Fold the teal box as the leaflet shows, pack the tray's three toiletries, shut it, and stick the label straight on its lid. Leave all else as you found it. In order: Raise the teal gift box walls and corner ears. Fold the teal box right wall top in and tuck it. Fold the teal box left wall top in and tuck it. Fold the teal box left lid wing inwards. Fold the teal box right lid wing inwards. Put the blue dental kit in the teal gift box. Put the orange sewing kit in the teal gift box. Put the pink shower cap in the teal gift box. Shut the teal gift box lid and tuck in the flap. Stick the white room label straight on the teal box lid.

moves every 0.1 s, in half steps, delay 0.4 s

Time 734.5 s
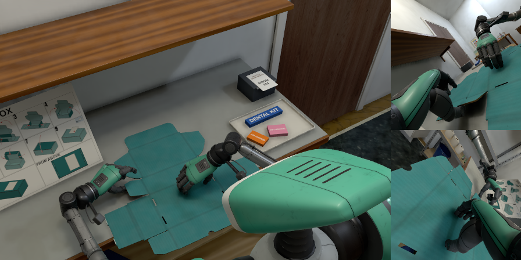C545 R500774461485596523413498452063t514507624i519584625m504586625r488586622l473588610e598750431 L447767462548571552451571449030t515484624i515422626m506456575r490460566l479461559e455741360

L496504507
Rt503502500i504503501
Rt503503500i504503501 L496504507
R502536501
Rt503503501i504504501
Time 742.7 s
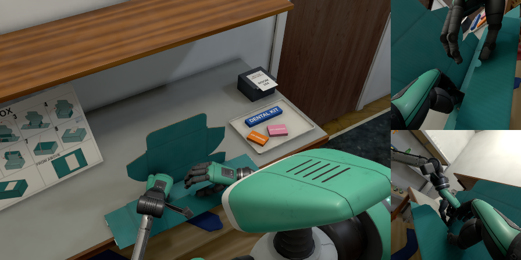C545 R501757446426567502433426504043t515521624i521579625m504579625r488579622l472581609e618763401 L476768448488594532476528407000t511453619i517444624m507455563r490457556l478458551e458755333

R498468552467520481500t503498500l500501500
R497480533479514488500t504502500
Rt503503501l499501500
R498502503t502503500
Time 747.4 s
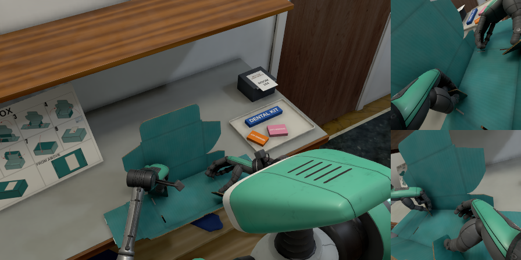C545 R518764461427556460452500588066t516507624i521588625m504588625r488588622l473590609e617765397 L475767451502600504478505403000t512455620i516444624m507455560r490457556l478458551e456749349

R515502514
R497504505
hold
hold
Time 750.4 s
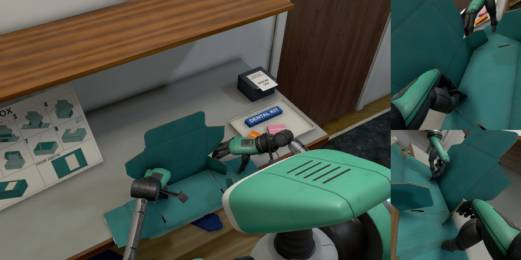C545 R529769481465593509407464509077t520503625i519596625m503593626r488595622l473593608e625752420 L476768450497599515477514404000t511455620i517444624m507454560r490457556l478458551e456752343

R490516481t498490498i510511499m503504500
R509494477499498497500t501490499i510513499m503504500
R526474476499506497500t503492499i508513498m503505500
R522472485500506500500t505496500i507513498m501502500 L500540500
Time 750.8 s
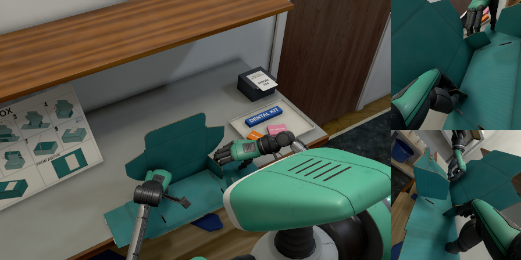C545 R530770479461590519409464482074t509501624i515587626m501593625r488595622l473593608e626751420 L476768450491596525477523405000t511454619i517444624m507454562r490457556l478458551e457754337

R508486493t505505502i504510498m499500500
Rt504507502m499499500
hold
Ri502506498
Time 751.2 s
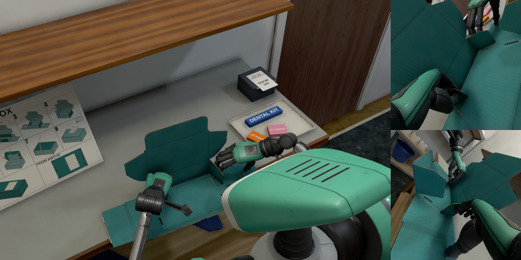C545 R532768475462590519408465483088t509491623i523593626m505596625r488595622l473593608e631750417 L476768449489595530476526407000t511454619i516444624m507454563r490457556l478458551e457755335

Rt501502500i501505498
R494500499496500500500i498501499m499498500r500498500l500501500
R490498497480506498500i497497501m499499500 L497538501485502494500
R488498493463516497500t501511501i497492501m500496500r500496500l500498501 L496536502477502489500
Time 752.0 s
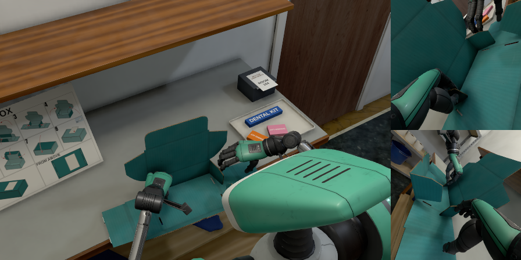C545 R533765473463592514407464490080t515499625i522593625m504595625r488594622l472594607e632750417 L476768449491596526476524406000t511454619i516444624m507455562r490457556l478458551e457754336

R484500495452522495500t500506498i500496499m500494500r500498500
R485500498453522493500t499489502i501503500m500496500r500492500l499495501
R486500501455522494500t498473504i501512501m500503501r500495500l500495500
R486500501455522494500t498482503i501506501m500497501r500490500l500491500
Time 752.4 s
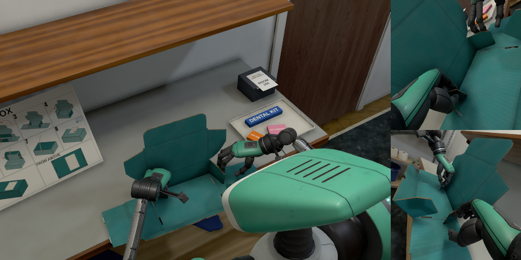C545 R531765470467593486406469517028t517534622i520573625m504583625r488589622l473590609e629750420 L476768450496599515477514404000t511455619i516444624m507455561r490457556l478458551e456752342

R484500500456520495500t499486502i500508501m500501501r500497500l500499500
R483500502458520496500t500498501i500503501m500498500r500496500l500496500
R482502503460522497500i500503500
R480502502464524498500t500503500i500499500m500497500r500498500l500500499
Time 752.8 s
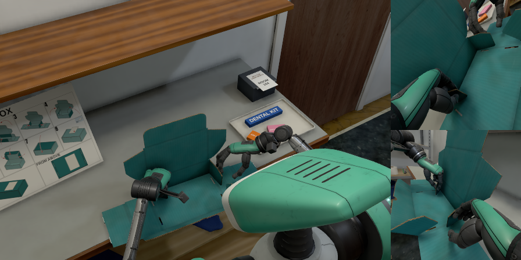C545 R528764468465586462410482540040t516522623i521575625m504579625r488582622l472584609e625750422 L476768450496599515477514404000t511455619i516444624m507455561r490457556l478458551e456752343

R478502501472524500500t500504500i500498500m500499500r500497500l500497500
R475504499480526502500t501511498i500494499m500497499r500495500l500494500
R471504497486528504500t502522495i500489498m500494498
R466506494491530504500t502526493i500487497m500491498r500495500l500495500
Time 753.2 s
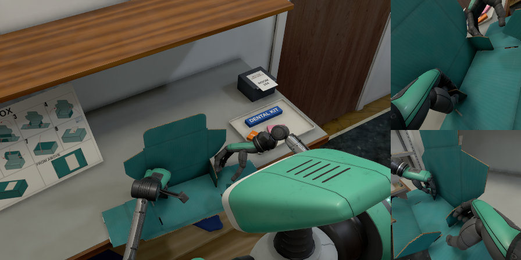C545 R525763467460572443418498557046t515517625i521577625m504578625r488578622l472579609e622751423 L476768450496599515477514404000t511455619i516444624m507455561r490457556l478458551e456752343

R458506492494530503500t502525491i500486497m500490498
R450504490496528502500t501514495m500493499r500497500l500497500
R445504487497524501500t498480507i500508503m500502503
R444504486500520500500t498477508m500506504
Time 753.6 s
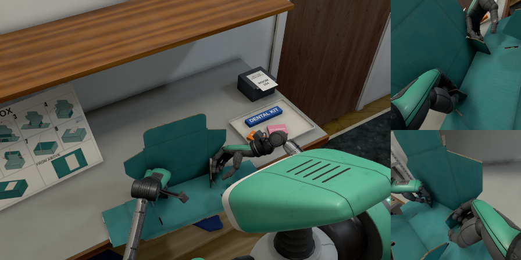C545 R520763466447563443430505571022t516533622i521567624m504572624r488573622l472574609e621753420 L476768450496599515477514404000t511455619i516444624m507455561r490457556l478458551e456752343

R459504490500512500500m501506503
R484502500m501505501
R529502514
R567502528
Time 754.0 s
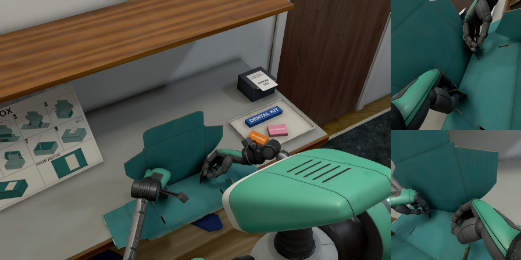C545 R510763464436561453445507584011t516538622i521563624m504565624r488569622l472571609e619757416 L476768450496599515477514404000t511455620i516444624m507455561r490457556l478458551e456752342

R588502535m500501500e555484486
R589500538m500499499
R588500540m500497499
R583500539
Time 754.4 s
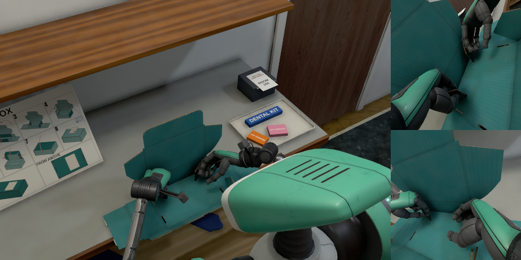C545 R511763464434561456449506586028t515526624i521568625m504571626r488569622l472571609e618758415 L476768450496599515477514404000t511455620i516444624m507455561r490457556l478458551e456752343

R554500527
R520502514
hold
hold
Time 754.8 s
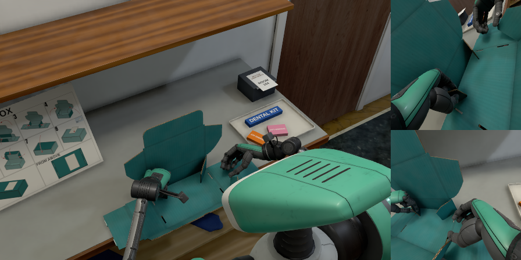C545 R530762471434561456448506585028t515526624i521568625m504569625r488569622l472571609e629754412 L476768450496599515477514404000t511455620i516444624m507455561r490457556l478458551e456752342

hold
hold
R498502503
hold
hold
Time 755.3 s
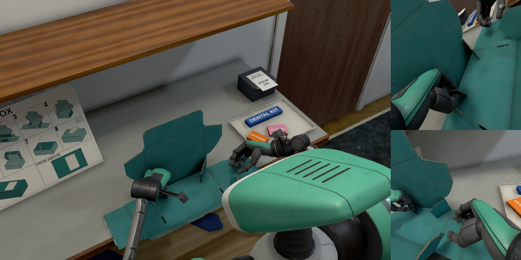C545 R535762473434561456448506585028t515526625i521568625m504568625r488569622l472571609e633752411 L476768450496599515477514404000t511455620i516444624m507455561r490457556l478458551e456752342

R535506472498500508500t500498500i500502500m500502500r500502500l500502500
R569510441496500514500t500492500i500508500m500508500r500507500l500507500
R588512424494500518500t500487500i500513500m500513500r500512500l501510500
R585510425493500519500t500483500i500516500m500516500r500514500l500516500e535504377
R585514427493500519500t500483500i500516500m500516500r500516500l500516498e518504374
R582524432492498521500
R564558454489496523500
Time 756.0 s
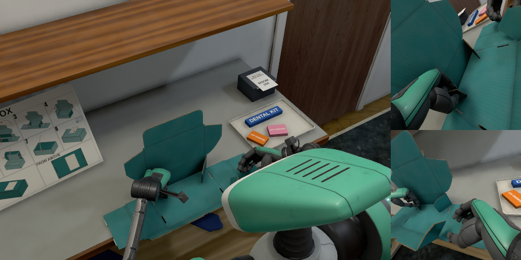C545 R544763465431556455448504585037t515521625i521573625m504573625r488574622l472576609e639752403 L476768450496599515477514404000t511455620i516444624m507455561r490457556l478458551e456752342

R543594481485494526500
R520606509484494523500
R502592532486494520500
R483556553
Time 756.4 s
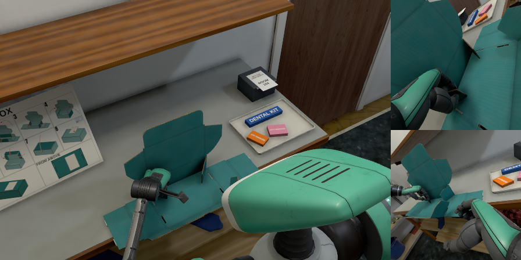C545 R561766450423544453448500585073t515503625i521591626m504591625r488591622l473591609e643753377 L475768449496599515477514404000t511455620i516444624m507455561r490457556l478458551e456752343

R469520565
R464488565
R467468553
R473448526
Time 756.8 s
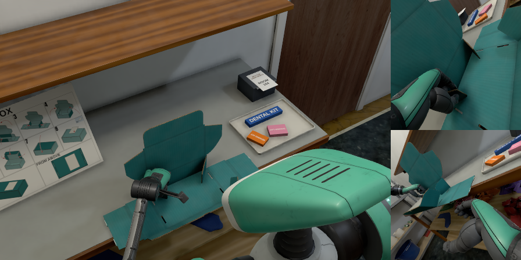C545 R565784452419526447445499583075t515502625i521591625m504592625r488592622l473590609e636758376 L475768450496599515477514404000t511455620i516444624m507455561r490457556l478458551e456752343

R476432505503498499500
R471422495511494502500
R462426489522490501500m500501500
R455440485530496501500
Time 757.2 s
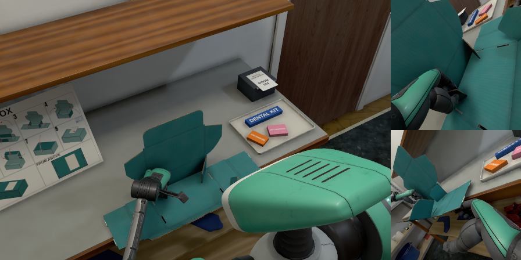C545 R559781463420526446444499583075t515502625i521591625m504591625r488592622l473590609e631761389 L476768450496599515477514404000t511455620i516444624m507455561r490457556l478458551e456752342

R448454481537508501500i501501500
R445468475538518502500 L495532504486502492500
R444476469540522503500i502502500 L494530506481502489500
R444486465537526503500 L494532506483500490500
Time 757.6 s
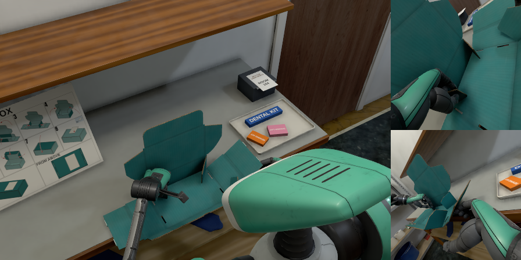C545 R553765461422532446441490580075t515502625i520591625m504592625r488592622l473590609e633759390 L476768450496599515477514404000t511455620i516444624m507455561r490457556l478458551e456752343

R448492465531528502500
R467496476520520502500 L496534500
R485498494
hold
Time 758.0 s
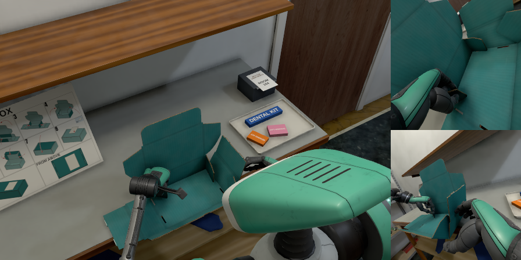C545 R542759456416543467451467581075t515502625i521592626m504592625r488592622l473590609e630762381 L475768450499599510478510403000t511455620i516444624m507455560r490457556l478458551e456751345

Ri500499500 L496534500492502493500
hold
hold
R486508485511516502500e496490456 L501546491514500508500
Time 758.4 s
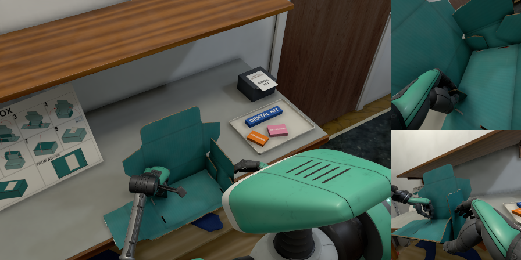C545 R536758452412545483462456581076t515502625i522593625m504592625r488592622l473590609e626762369 L475768450499600510478509403000t511455620i516444624m507455560r490457556l478458551e456751346

R475510471523530504500e499482426 L503556483534500517500
R469504482518528501500i500499500e509484457 L502554480527502513500
R467500509505514499500i500498500e512498512
R467498532493502496500i501497500e501512547
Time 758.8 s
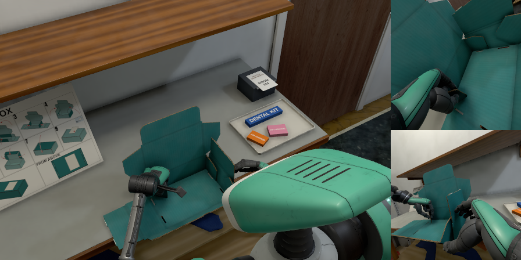C545 R536758452412545484462456581075t515502625i522592625m504592625r488592622l473590609e626763369 L475768450499599511478510403000t511455620i516444624m507455560r490457556l478458551e456751346

R468500544487494495500i501498500e482522559
R467498545483492493500
R469498545483492493500t499502500
R477502531
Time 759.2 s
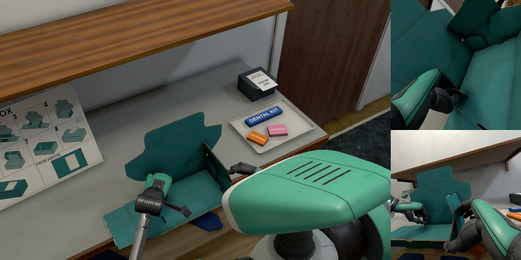C545 R531758451411545503476447582076t515501625i520592625m504592625r488592622l473591609e627760362 L475769449489595530476527407000t510454619i516444624m507454563r490457556l478458551e457754334

R486504515495498497500t499503500
hold
Rt499504500
hold
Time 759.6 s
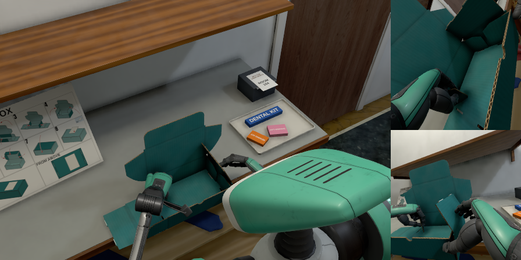C545 R526757458412548494471457585077t515500624i521591625m504592625r488592622l473591609e623764373 L475769449489595530476527407000t510454619i516444624m507454563r490457556l478458551e457754334

Rt500504500i501499501
R493506505498496499500t500504500
R489504503504484498500t500505501
R485500503511470497500
R483498502516464493500
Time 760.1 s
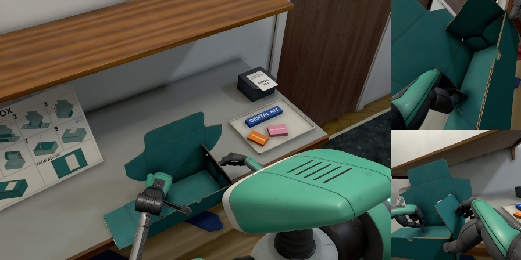C545 R526757459412548494471457586076t515500624i521591625m504592625r488592622l473591609e622765375 L475769449489595530476527407000t510454619i516444624m507454563r490457556l478458551e457754334

R479498500514462487500
R477500496513466478500
R474504494514472469500t500502500i499500500
R474508494511480465500t500505500i499499500m501497501r500495500l500498501
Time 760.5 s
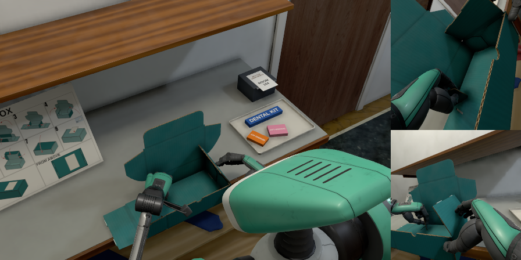C545 R525757458414549486460453579075t515502625i521593625m504592625r488592622l473591609e624764380 L475769449489595530476527407000t510454619i516444624m507454563r490457556l478458551e457754335

R478510494507486467500t500509500i499497500m501496501
R481512496506492469500t500511500i500496500
R483514497505494471500t500509500m500496500r500494501l500499500
R487514499502496480500t500506500i500499500r500493501l500498500
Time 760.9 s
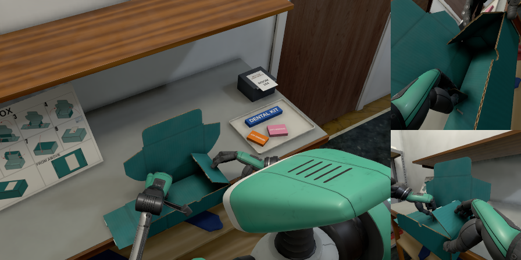C545 R522756457427564477439453564076t515501625i521591626m503594625r488593621l473591609e627761395 L475769449489595530476527407000t510454619i516444624m507454563r490457556l478458551e457754335

Rt500504500i500501500m500498500
Rt499502500i500502500
hold
R493514500494496494500t499501500m501500500
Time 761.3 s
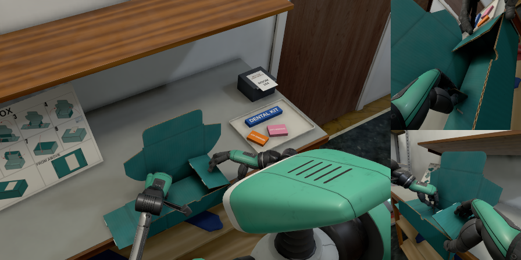C545 R521756457441578480429461559069t516504624i521587626m504590625r487592621l473588609e628758404 L475768449489595530476527407000t510454619i516444624m507454563r490457556l478458551e457754334

R497512501501484482500i500502499
R503512499511468469500
R505514507518454469500i500501500r500494501l500501500
R505516515523448476500t499501500m499499500r501496501l500503500
R500518521522444485500i500499500r501498501l500502500 L499544502482500492500
